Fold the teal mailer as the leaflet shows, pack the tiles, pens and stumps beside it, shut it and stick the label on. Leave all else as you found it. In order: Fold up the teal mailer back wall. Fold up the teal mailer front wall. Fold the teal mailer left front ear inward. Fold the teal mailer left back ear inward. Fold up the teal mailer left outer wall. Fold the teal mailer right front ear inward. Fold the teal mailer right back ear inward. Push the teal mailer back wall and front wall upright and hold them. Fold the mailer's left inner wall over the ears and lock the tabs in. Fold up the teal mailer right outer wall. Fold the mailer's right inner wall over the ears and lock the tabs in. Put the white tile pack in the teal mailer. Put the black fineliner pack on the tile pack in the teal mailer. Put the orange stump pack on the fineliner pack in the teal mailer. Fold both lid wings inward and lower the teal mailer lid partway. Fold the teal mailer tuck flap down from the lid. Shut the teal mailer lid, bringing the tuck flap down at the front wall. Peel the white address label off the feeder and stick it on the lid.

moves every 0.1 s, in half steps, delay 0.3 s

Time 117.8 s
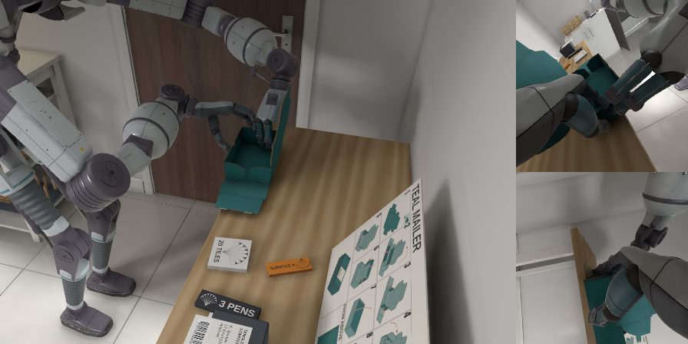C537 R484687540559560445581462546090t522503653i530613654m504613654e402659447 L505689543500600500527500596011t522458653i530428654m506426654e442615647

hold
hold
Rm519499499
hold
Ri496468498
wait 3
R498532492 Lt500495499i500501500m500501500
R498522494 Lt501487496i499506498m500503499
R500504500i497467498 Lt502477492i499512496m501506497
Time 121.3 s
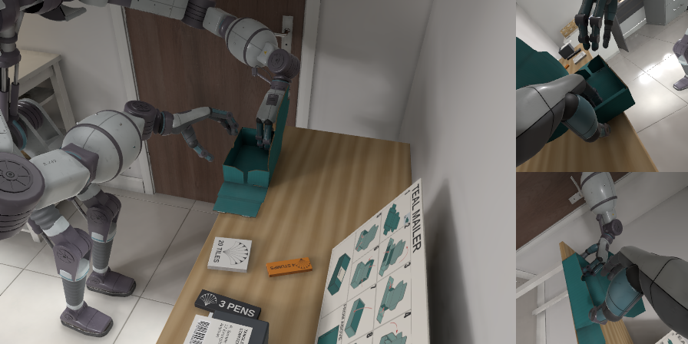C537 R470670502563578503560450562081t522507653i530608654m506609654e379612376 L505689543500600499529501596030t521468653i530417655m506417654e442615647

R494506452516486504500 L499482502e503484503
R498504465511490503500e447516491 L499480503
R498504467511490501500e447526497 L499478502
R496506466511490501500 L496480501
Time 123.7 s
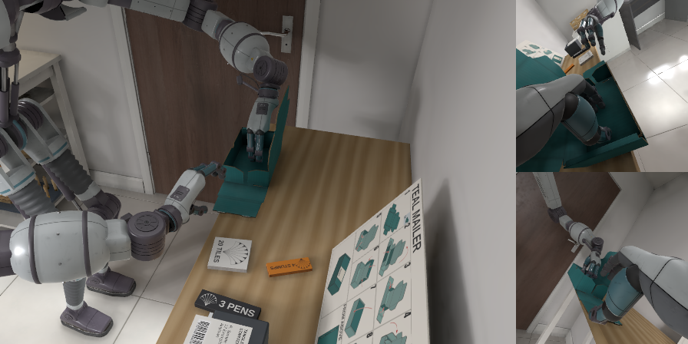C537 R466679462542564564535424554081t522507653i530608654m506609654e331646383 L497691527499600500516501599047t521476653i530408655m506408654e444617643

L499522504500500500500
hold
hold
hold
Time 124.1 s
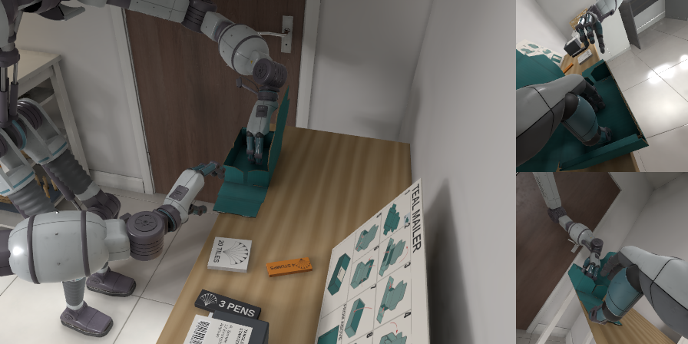C537 R465679462542564564535423554081t522507653i530608654m506609654e331646383 L497691526500600500516500599048t521477653i530408655m506408654e444617643

hold
hold
R506500500 Lt500499500
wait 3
R504510499
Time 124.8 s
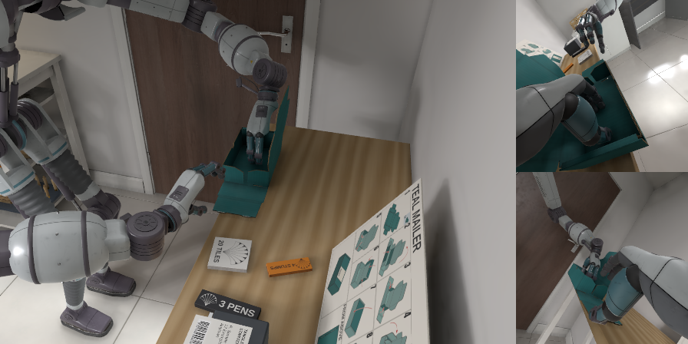C537 R466679462542564564535423554081t522507653i530608654m506609654e332646383 L497691526500600500516500599048t521477653i530408655m506408654e444617643

R508524498e500524519
R513540500e502540535
R516550505501500502500 Li500499500
R524542516501502502500
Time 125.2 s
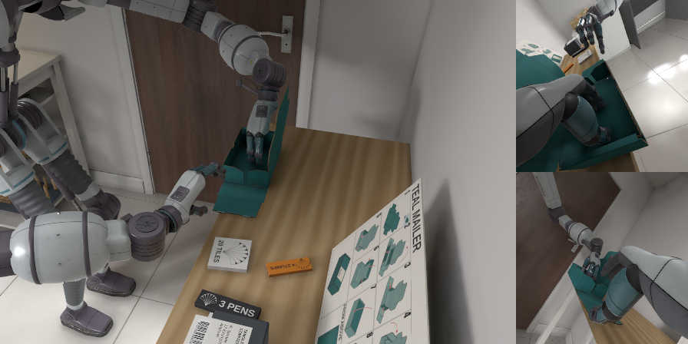C537 R466680462542564564535423554081t522507653i530608654m506609654e332647383 L497691526500600500516500599048t521477653i530408655m506408654e444617643

R527530525
R528510531500500500500 Lt500499500
R527492534502498499500
R523472526503496497500e528498502
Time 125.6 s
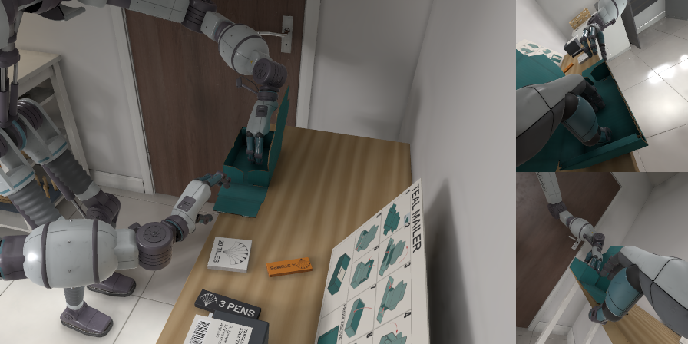C537 R470689465542564564536423553081t522507653i530608654m506609654e335655392 L497691526500600500516500599048t521476653i530408654m506408654e444617643

R518458517503492497500e528492496
R520446511507488496500e533492498 Li500500501
R524444516511484495500t499501500e542500508
R531444526513480494500
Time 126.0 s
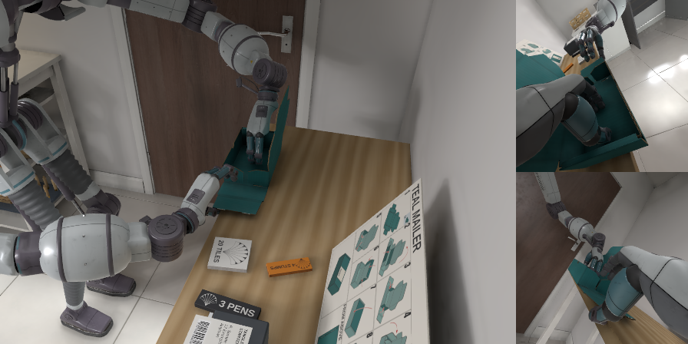C537 R474685470542562566533422553081t522507653i530608654m506609654e339657393 L497691526500600500516500599048t521476653i530407654m506408654e444617643

R536450537515478493500t499502500
R542462548515480493500 Lt500498500
R542474556513482496500e572516545
R540486563510488497500t499503500e564514543 Li500499500
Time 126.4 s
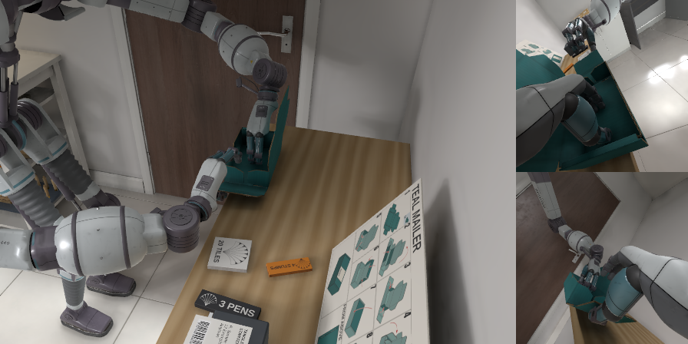C537 R478673475535556575524417550082t522506653i530608654m506609654e348656394 L497691526500600499516501599048t521477653i530408655m506408654e444617643

R536496562506494498500e550514541
R526506551504496499500t499503501e533512534
R518508532i500497500m500498500 L501522502
R510508497496498501500t500501500i500495500m500495500
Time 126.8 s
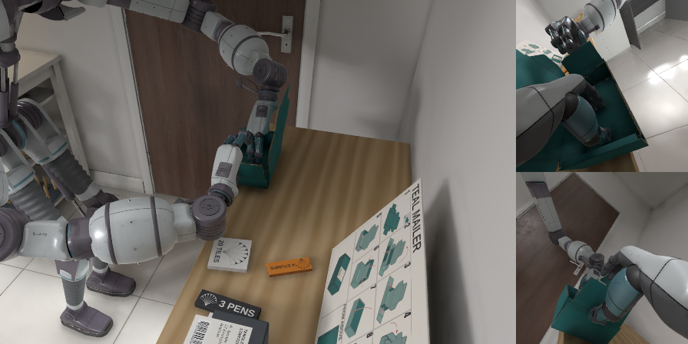C537 R487668488528548583516412545080t521508653i530608654m506609654e364660405 L497691526500600500516500599048t521477653i530408655m506408654e444617643

R504508465492498502500t500498499i500494500m500494500
R500504439485496505500i500493500m500492500
R497500430479496506500t500498500i500491500m500490500e503448443
R500488433471494507500i500490500m500489500 Lt500498500
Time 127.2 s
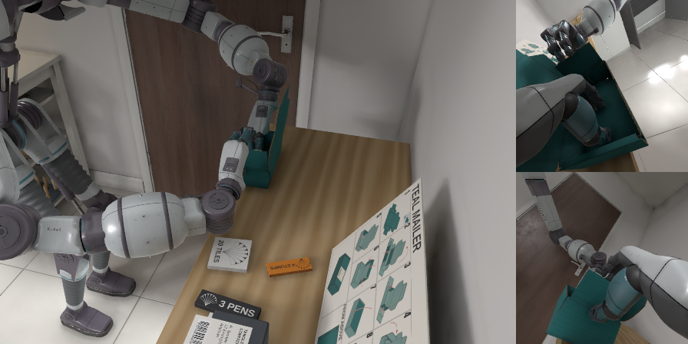C537 R488669490526549583515413547075t521509653i530604654m506606654e367660407 L497691526500600500516500599048t521477653i530408655m506408654e444617643

R502486445466496511500i500495500m500495500
R502482453462496512500i500496500m500496500
R504482457459498510500t500506500i500499500m500501500 Lt500497500
R505480456459496510500t501515500i500494500m500497500
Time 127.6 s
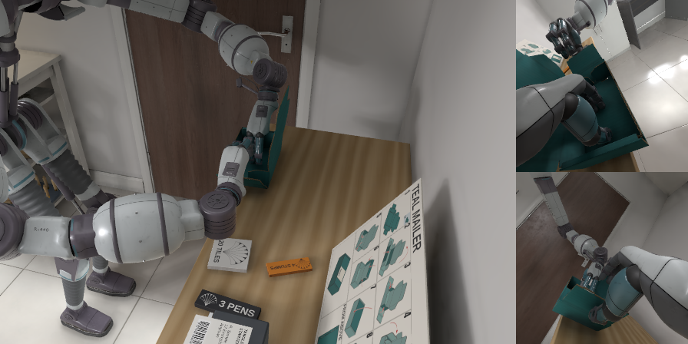C537 R487668475521566572518425563066t521507653i530593654m506593654e369647394 L497691526500600500516500599048t521477653i530408654m506408654e444617643

R504480457462496512500t500504500i500499500m500498500e526422456
R504482457464496511500t500502500e526426463
R504490459465498509500t499502500
R504510457479498506500t500506500
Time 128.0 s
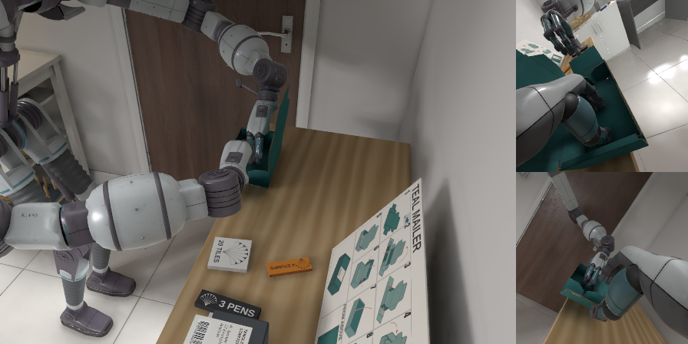C537 R487664465513585552521447582053t522516653i530589654m506591654e373632384 L497691526500600500516500599048t521477653i530408654m506408654e444617643

R499532454497498503500t500507500
R494560452514498498500t500506500
R492570454525500494500t500503500
R494566466525500494500t500511498i500493499m500497499e476546518
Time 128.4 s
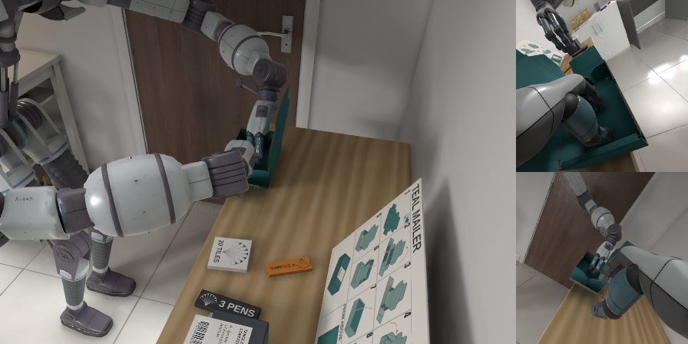C537 R487666456509592538522461589051t522519653i530591654m506591654e374625380 L497691526500600500516500599048t521476653i530408655m506408654e444617643

R500546479518500497500t500501500i500500501m500500501
R503522491508500498500t500503500i500500501m500499500 Lt499497500
Rt500498501i500504501m500502501
Rm500501500
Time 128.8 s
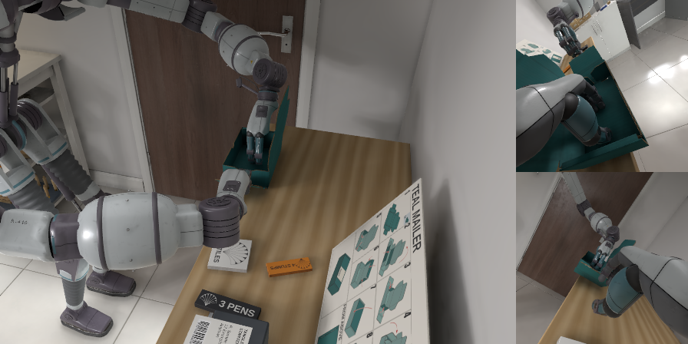C537 R485677449512584552520446582040t522527652i530587654m506589654e370633383 L497691526500600500516500599048t522477653i530408654m506408654e444617643

hold
hold
Lt499497500
R502504499
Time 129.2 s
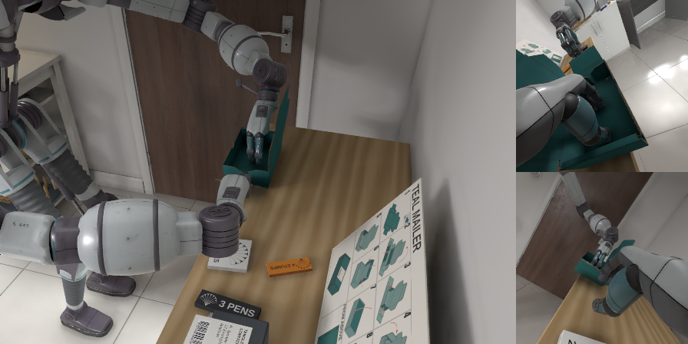C537 R485678449513584553520446582045t521525653i530591655m506591655e369634384 L497691526500600500516500599048t521476653i530408655m506408654e444617643

R502506499
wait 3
R505510509504500501500
R506516521508502500500t500499500i500501500m500501500
R509522537510502497500t500498500m500502500
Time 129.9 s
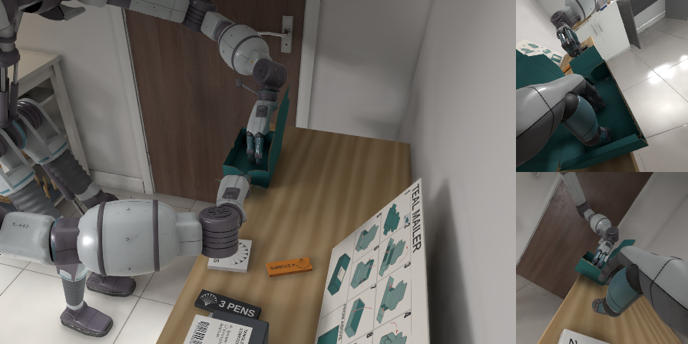C537 R485679449513584553520446582045t521525653i530591655m506591655e369634384 L497691526500600500516500599048t521476653i530408655m506408654e444617643

R514516546511502496500
R515504556511500496500m500501500e511524524
R516488558510500499500i500501500m500501500e514514517 Lt499496500
R518472559506500498500t500499500m500502500e516506512
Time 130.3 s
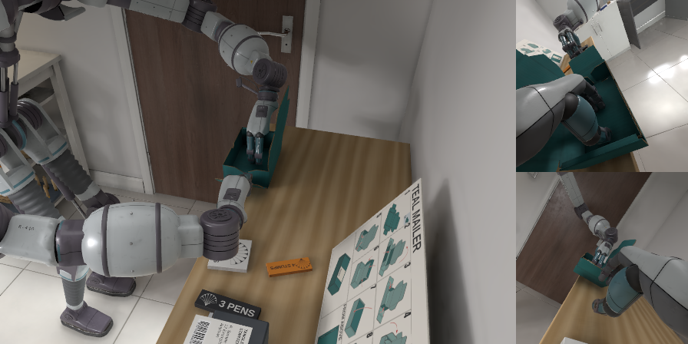C537 R486681455514580558520440578048t521524653i530592655m506592654e370639388 L497691526500600500516500599048t521476653i530408655m506408654e444617643

R516468560504500499500e516502512
R518470559e519502513
R518478557e519502513 Li500499501
R515488554e519504515
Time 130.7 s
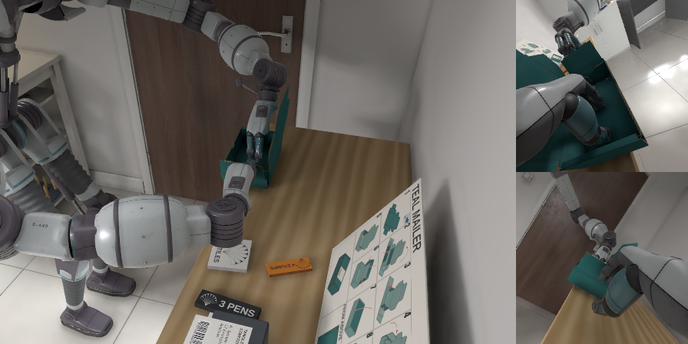C537 R489677468515577562519436575049t521523653i530593655m506593654e373641391 L497691526500600500516500599048t521476654i530408655m506408654e444617643

R515492550e517504516
R515498548e518506517
R514506544498500501500e517506516
R512514540496500501500e519502513
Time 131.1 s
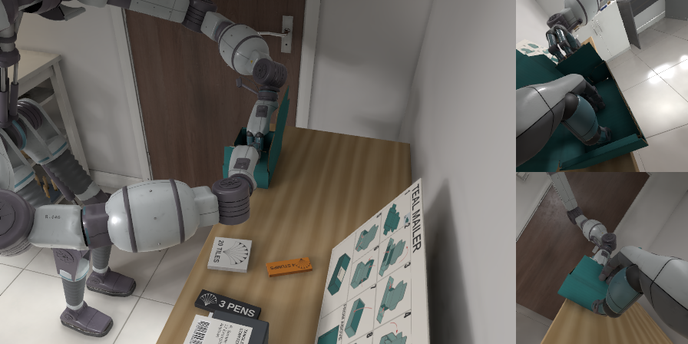C537 R492673479515577562519436574050t521523653i530593655m506593654e378641394 L497691526500600500516500599048t521476654i530408655m506408654e444617643

R512520538492500502500i500504500e521498512 Lt499497499
R513526534485502505500m500499500
R511526530478502505500i500505500
R509530522476500505500 Li499498500
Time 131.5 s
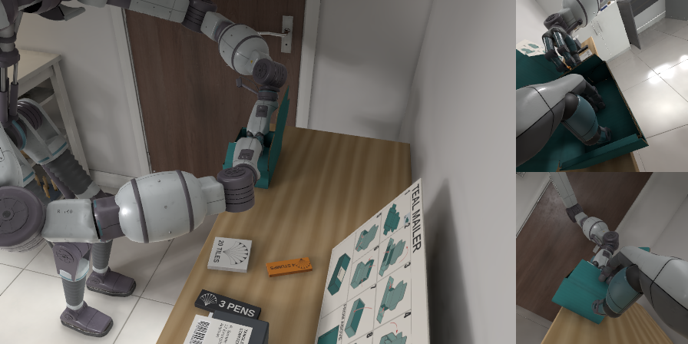C537 R494674486515578561519437575049t521523653i530590655m506594654e381642396 L497691526500600500516500599048t521476654i530408655m506408654e444617643

R505532515476500505500t500502500i500498500m500499501 Lt500497500
R505532509479500506500t500503500i500498500m500500501
R504532505481500506500t501507499i500496500m500499500 Lt500498500i500499500
R504528501477500507500
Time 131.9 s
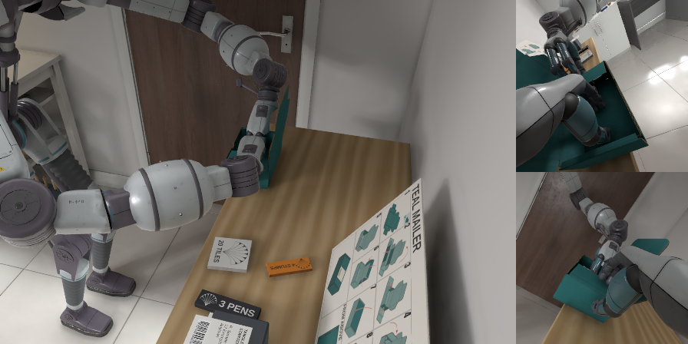C537 R495680492512587548522451584050t521523653i530595655m506592654e387638397 L497691526500600499516501599047t521475653i529408655m506409654e444617643

R503522497471500507500e533456492
R503518497465500509500t500503500i500497500m500497500e539446492
R503516497463500509500e543446497 Lt501498500
R502512499463500509500t500502500e545450503
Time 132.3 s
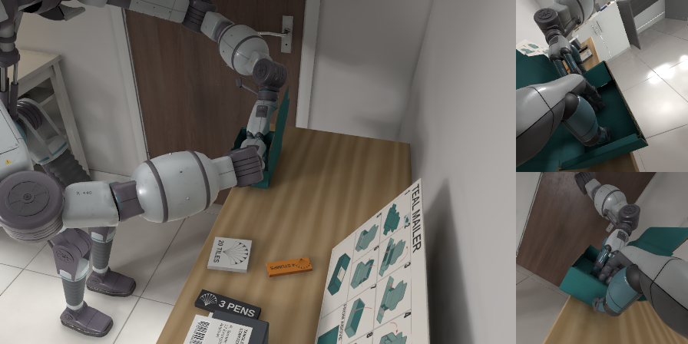C537 R495685492508594533523466591042t522529652i530591655m506592654e392632397 L497691526500600500516500599047t521476653i530408654m506408654e444617643

R503508497467500508500t500503500i500497500m500497500e542454508
R503504497475500506500
R503502497483500505500t500503500i500497500 Lt501499500
R504504499490500503500i500496499m500497499 Lt501499501
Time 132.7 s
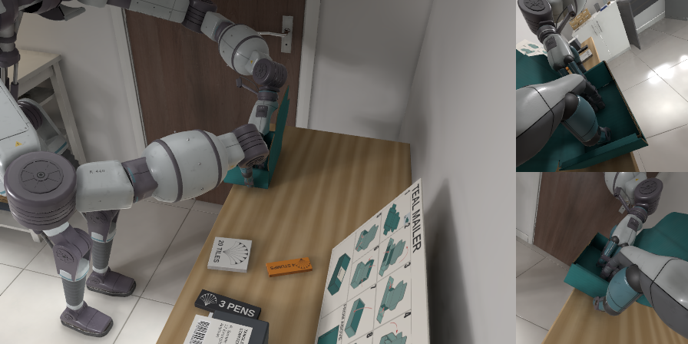C537 R495688490502600509525491596037t522532653i530589655m506589654e401622397 L497691526500600500516500599047t521475653i530408654m506408654e444617643

Rt500502499
Rt499502499i500496499m500497499 Lt501500501i500499501
Rm500497500
Lm499499500
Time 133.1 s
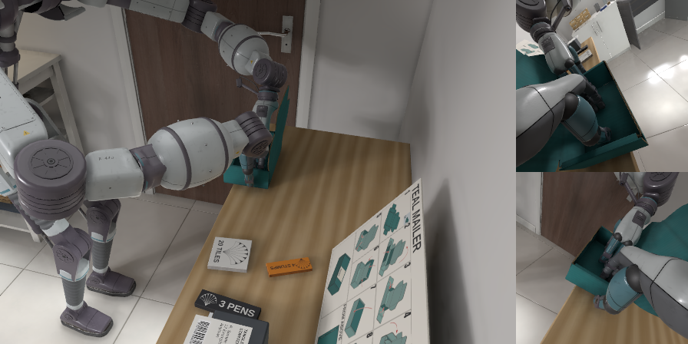C537 R495688490500600501525499597032t522535652i530587654m506587654e404619398 L497691526500600500516500599047t521475653i530407654m506408654e444617643

Rm500498500 Li500499500
hold
Rt500501501i500497500
Rt500502500m500498499 Lt501501500
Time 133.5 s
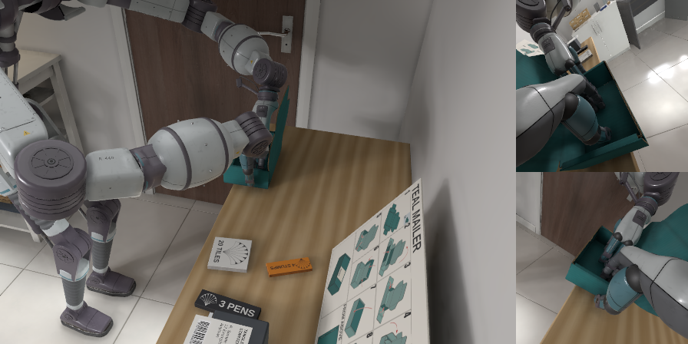C537 R495688490500600501525499597029t522536652i530586654m506586654e404619398 L497691526500600500516500599047t521475654i530408655m505408654e444617643

Rt500504499i500496499m500497499
Rt501505499i500494499m500496499 Lm500500501
Rt501505499
Rt500504499i500494499m500496499
Rt500504499i500494498m500496499
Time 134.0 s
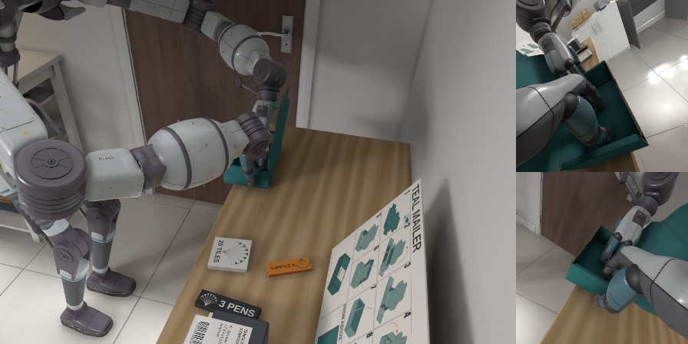C537 R495688490500600501525499597025t522540651i530584654m506585654e404619398 L497691526500600500516500599047t521476653i530408654m505408654e444617643

Rt500505499i500493498m500496499
Rt501506499 Lt500501500m501499500
Rt501507499i500493499m500496500
Rt501508498i500492498m500495499
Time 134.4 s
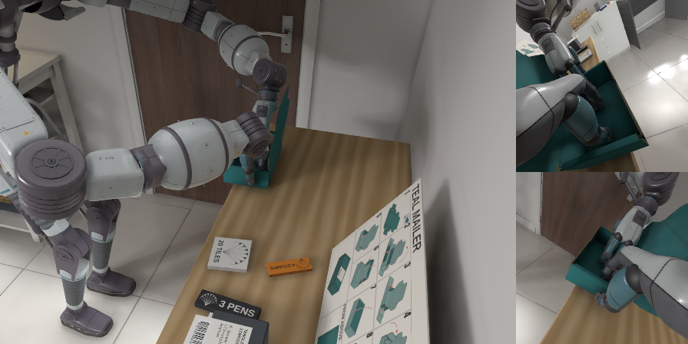C537 R495688490500600501525499597020t522542651i530582654m506583653e404619398 L497691526500600500516500599047t522476653i530408654m505408655e444617643

Rt501509497i499490498m500494499
Rt501511497i499489498m501493498 Li500498501
R502502499t501512496
Rt501513496i500488497m500493498
R502500499t501515496m500492498 Lm499500500
R502498499t501516495i500487496
R502494499t502517494i500486496m501492497 Lm500501500
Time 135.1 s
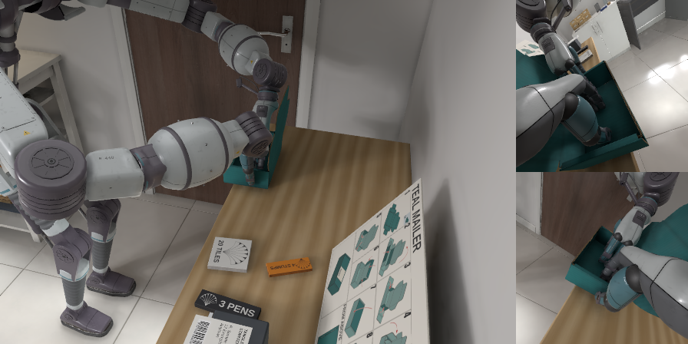C537 R495688490500600501525499597018t522543651i530581654m506581654e404619398 L497691526500600499516501599048t521476653i530408655m506407655e444617643

R502492499t502519494i500485496m500491497 Lt500501501
R502490499 Li499497500
R502488499t502520493i499486495m500491497 L499522504
R503488501t502521492i499486495m501492497
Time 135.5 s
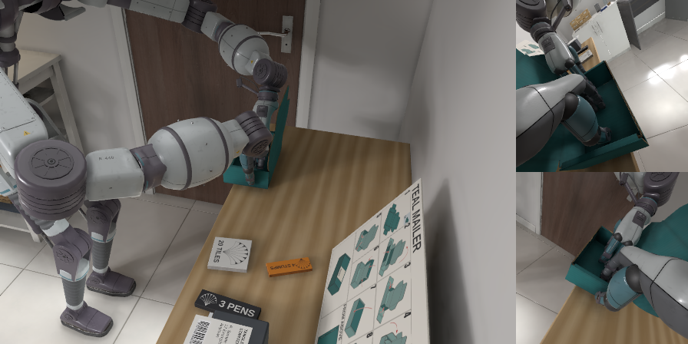C537 R495687490500600500525500597016t522543652i530579654m506580654e404619398 L497691526500600499516501599048t522476653i530409655m506408655e444617643

R503488503t502521492i499486496m501492498
R503488503i500489496m500494498 Lm500499500
R501488504t503520492i500490497 Li500495501
R501488504t503521492i500489497m500495499
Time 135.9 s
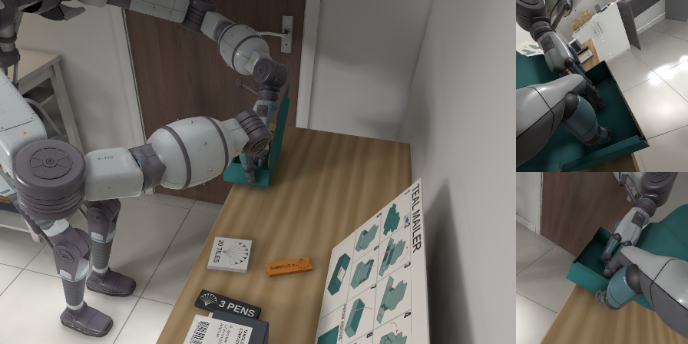C537 R495686489500600500525500597006t522548651i529573652m506574653e404618398 L497690526500600499516501599047t521477654i530409654m506409654e444617643

Rt503522492 Lt500500499
Rt503522491i500488496m501494498 Lm499498500
Rt503524490i500487495m500493497 Li500495501
Lt500499500i500494502m499498501
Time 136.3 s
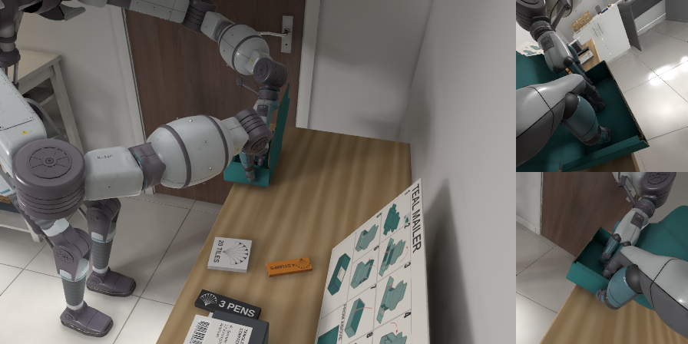C537 R495685489500600500525500597004t522548652i529572654m506573654e404618397 L497690526499600498516502599048t521477654i530409654m506408654e444617643

hold
L499524504t500497500i500499501m500500501
R503494503 L499512502t500493500i500503500m501502500
R503498503 L501492502
R501504504 L502460501506498498500t500502500i500498500m500499500
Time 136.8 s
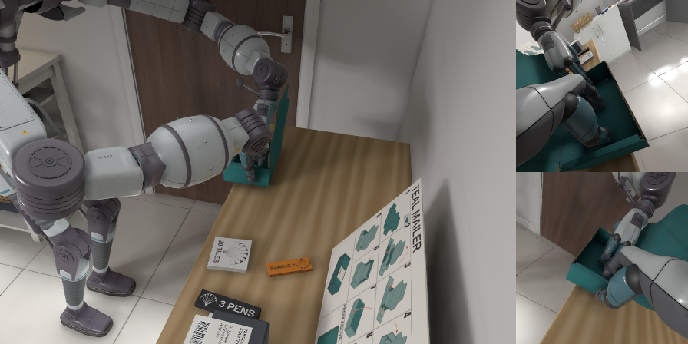C537 R495685489500600500525500597004t522548652i530572654m505572654e404618397 L497690526499600497516503599048t521477653i530409655m505408654e443617643

R501512502 L502432499m500499500e511462509
R498512501 L499444496e515452508
L499478498e518452505
Le518452503
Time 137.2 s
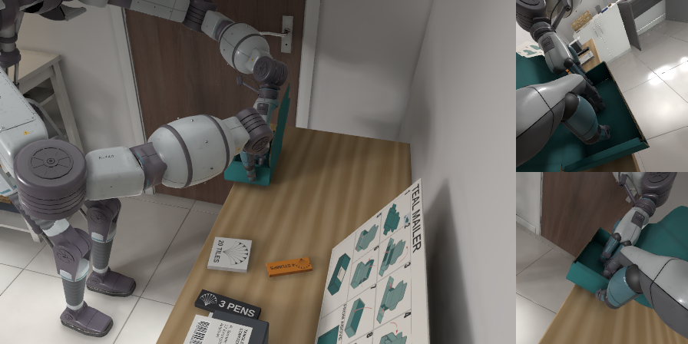C537 R495685490500600501525499597004t522548652i530572654m505572654e404618397 L497687526499600499516501599041t522472653i530411655m506409654e444616644

L502502501e517452501
Le516450499
Le516452497
Le516454497
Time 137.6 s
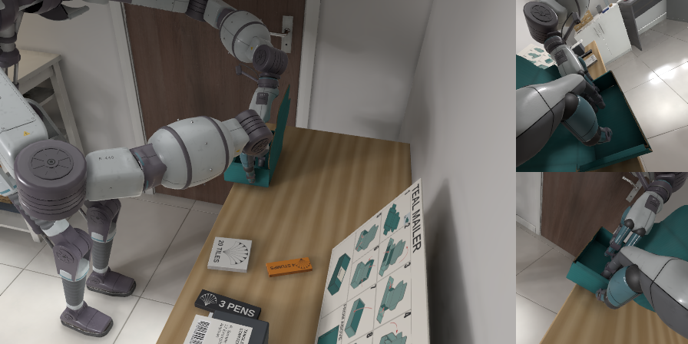C537 R495687490500600501525499597004t522548652i530572654m505572653e404618398 L497680526500600500515500599048t521476653i530408655m506408654e448603645

Le515454495
L500502500500500500500e515454493
Le516450491
Le515454489
